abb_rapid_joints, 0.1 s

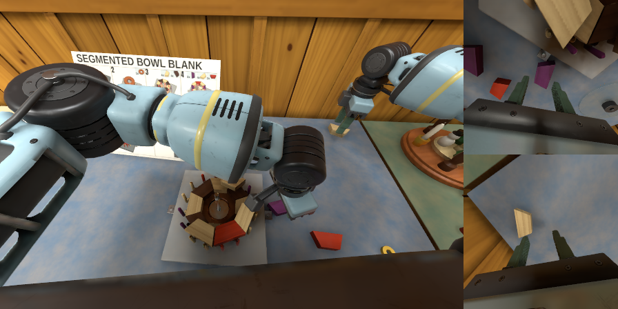R joints 115 50 -84 72 86 -90 -47, 604 -404 67, 0 1 -100, -93 37 0, 47. L joints 125 -6 -99 100 87 -70 28, 351 -152 55, 3 -18 -98, 98 17 0, 47. Torso joints 354. Base. Head -4 53. Camera 207 -5 457, 60 -4 -80, -7 -100 0
T_ROB_R: MoveAbsJ [115.3,50.5,-84.2,72.1,86.5,-90.3,-46.9], vmax, fine, tool0;
T_ROB_R: g_MoveTo 47.0;
T_ROB_L: MoveAbsJ [124.6,-6.5,-99.2,100.3,87.0,-70.4,27.6], vmax, fine, tool0;
T_ROB_L: g_MoveTo 47.0;
Set_torso [354.2];
Set_base [0.0,0.0,0.0];
Set_head [-4.0,52.7];

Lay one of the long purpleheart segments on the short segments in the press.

T_ROB_R: MoveAbsJ [116.3,48.1,-86.7,62.9,87.1,-88.1,-43.2], vmax, fine, tool0;
T_ROB_L: MoveAbsJ [124.8,-6.3,-99.0,100.6,87.1,-70.4,27.6], vmax, fine, tool0;
Set_torso [353.2];
Set_head [-3.9,52.6];
